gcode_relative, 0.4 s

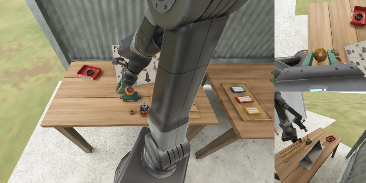R 248 308 1038, -23 44 -87, 89 46 0, 47. Base. Head 26 51. Camera -102 34 1544, 56 28 -78, 44 -90 0

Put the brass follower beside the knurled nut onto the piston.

G91 G1 X74.9 Y0.2 Z28.3 A0.0 B0.0 C0.0 S36.4
